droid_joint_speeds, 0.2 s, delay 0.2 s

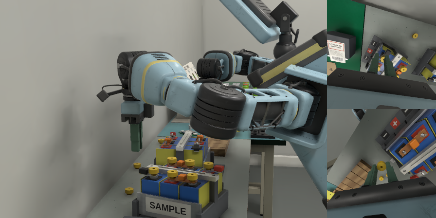R joints 131 37 -90 121 -82 90 -72, 417 -125 145, 0 0 -100, 40 92 0, 25. L joints 138 73 -89 109 99 -103 48, 456 404 203, 0 0 -100, 18 -98 0, 16. Torso joints 331. Base. Camera -34 1432 511, 37 -91 -18, -93 -37 -2

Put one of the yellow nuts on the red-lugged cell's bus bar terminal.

[0.03, -0.23, 0.08, -0.17, 0.07, 0.07, -0.30, 1.00, 0.00, 0.00, 0.00, 0.00, 0.00, 0.00, 0.00, 0.86, 0.000, 0.000, 0.000, 0.00]
